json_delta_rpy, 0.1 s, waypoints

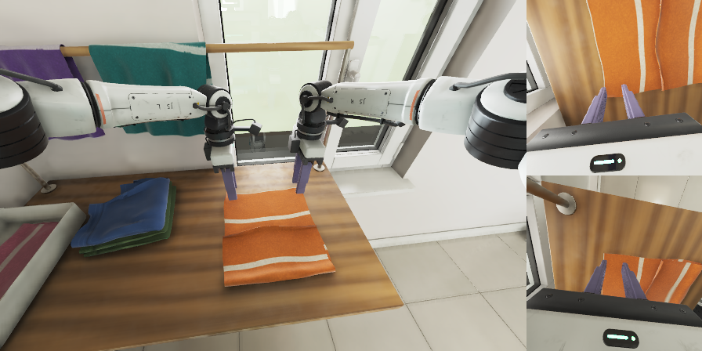R 582 -106 44, -5 4 -100, -99 -12 5, 36. L 557 90 44, -4 -5 -100, -99 -12 4, 36. Base. Head 0 42. Camera 153 0 466, 74 0 -67, 0 -100 0

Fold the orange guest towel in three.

{"right": {"position": {"x": 8.7, "y": 1.3, "z": -4.9}, "rotation": {"roll": 0.0, "pitch": -1.7, "yaw": 0.1}}, "left": {"position": {"x": 8.7, "y": 0.4, "z": -4.8}, "rotation": {"roll": 0.3, "pitch": -1.7, "yaw": 0.0}}, "base": {"forward": 0.1, "left": 0.0, "turn_left": 0.0}, "head": {"pan": -0.1, "tilt": -0.1}}
